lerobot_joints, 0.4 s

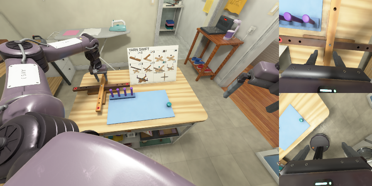R joints -32 146 54 103 -82 45 147, 453 -188 376, 0 0 -100, 0 -100 0, 110. L joints 107 67 -123 67 -76 13 -55, 479 553 120, 0 0 -100, -59 81 0, 52. Torso joints 777. Base. Head 28 51. Camera 123 39 642, 56 30 -78, 47 -88 0
{"right_j1.pos": -31.8, "right_j2.pos": 146.4, "right_j3.pos": 54.0, "right_j4.pos": 103.2, "right_j5.pos": -82.4, "right_j6.pos": 44.8, "right_j7.pos": 147.2, "right_grip.pos": 100, "left_j1.pos": 106.9, "left_j2.pos": 67.3, "left_j3.pos": -123.1, "left_j4.pos": 66.7, "left_j5.pos": -76.3, "left_j6.pos": 12.7, "left_j7.pos": -54.9, "left_grip.pos": 47, "t1.pos": 776.9, "forward.pos": 0.0, "left.pos": 0.0, "turn_left.pos": 0.0, "pan.pos": 28.2, "tilt.pos": 50.6}

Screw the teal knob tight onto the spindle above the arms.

{"right_j1.pos": -31.8, "right_j2.pos": 146.5, "right_j3.pos": 54.0, "right_j4.pos": 103.1, "right_j5.pos": -82.3, "right_j6.pos": 44.8, "right_j7.pos": 147.2, "right_grip.pos": 100, "left_j1.pos": 106.6, "left_j2.pos": 65.8, "left_j3.pos": -116.7, "left_j4.pos": 78.7, "left_j5.pos": -79.9, "left_j6.pos": 8.7, "left_j7.pos": -28.8, "left_grip.pos": 47, "t1.pos": 776.8, "forward.pos": 0.0, "left.pos": -0.1, "turn_left.pos": 0.0, "pan.pos": 28.2, "tilt.pos": 50.6}
